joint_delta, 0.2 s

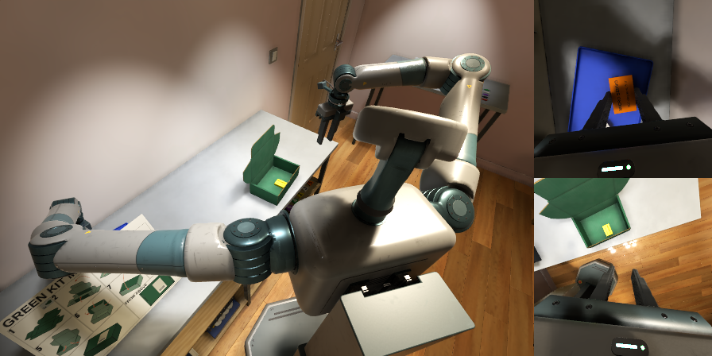R joints 121 37 -111 113 -71 77 -124, 551 -161 1218, 7 2 -100, 26 -97 0, 40. L joints 68 77 -100 58 -90 63 -57, 433 835 883, -10 18 -98, 68 73 7, 52. Torso joints 836. Base. Camera -178 282 1845, 66 -19 -73, -24 -97 4

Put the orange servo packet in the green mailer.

L512509504512492514503498 B500500500
